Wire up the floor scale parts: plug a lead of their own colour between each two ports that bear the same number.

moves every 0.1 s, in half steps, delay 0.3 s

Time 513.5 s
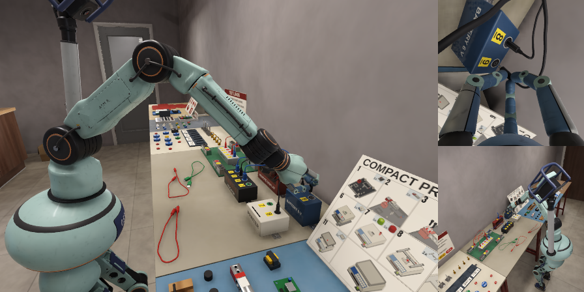C519 R576586412572561533556421524007t500484647i508504644m491504645e464494406

R502508500500500498500
R504516498498500496500
R506516498
R506510498
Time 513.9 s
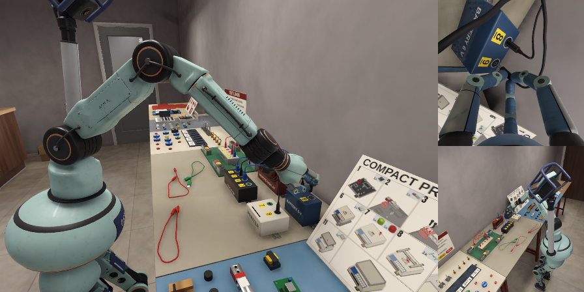C519 R576586412573560533555420524007t500484647i508504644m491504645e464494406

R504508500
R504508500
R504506500
R502506498m506499498
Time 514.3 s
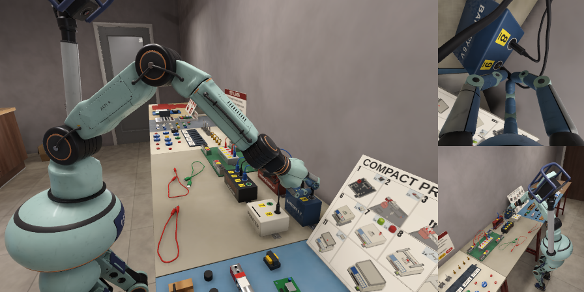C519 R577589412574560532554420525007t500484647i507504644m491504645e465497406

Ri495498497m505498498
R500504500
hold
R500506500
